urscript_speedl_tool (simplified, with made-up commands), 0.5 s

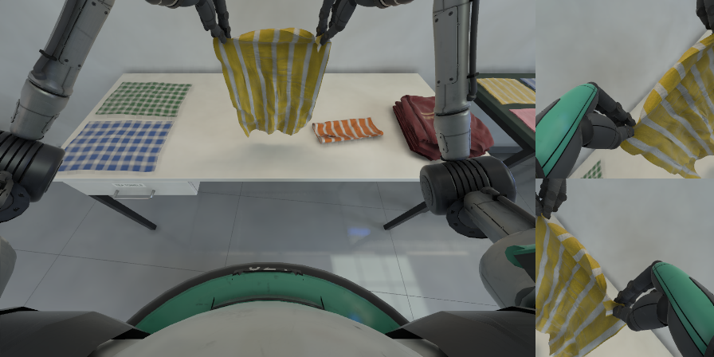R 129 166 504, -19 91 36, -44 -41 80, 0, tips 18 38 125, 23 50 126, 7 49 126, -12 47 121, -28 49 109. L -103 167 505, 16 92 37, -36 40 -84, 0, tips 15 -42 125, 22 -51 126, 5 -51 125, -13 -47 121, -27 -49 110. Base. Head 0 54. Camera 1369, 0 84 54, 100 0 0

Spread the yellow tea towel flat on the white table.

right: speedl(in_tool([0.002, 0.000, -0.002, 0.00, 0.00, 0.00]), a=5)
right: rq_move(255)
right: set_thumb([0.000, 0.000, 0.000])
right: set_index([0.000, 0.000, 0.000])
right: set_middle([0.000, 0.000, 0.000])
right: set_ring([0.000, 0.000, 0.000])
right: set_little([0.000, 0.000, 0.000])
left: speedl(in_tool([0.003, 0.000, -0.002, 0.00, 0.00, 0.00]), a=5)
left: rq_move(255)
left: set_thumb([0.000, 0.000, 0.000])
left: set_index([0.000, 0.000, 0.000])
left: set_middle([0.000, 0.000, 0.000])
left: set_ring([0.000, 0.000, 0.000])
left: set_little([0.000, 0.000, 0.000])
set_base([0.000, 0.000, 0.000])
set_head([0.00, 0.00])
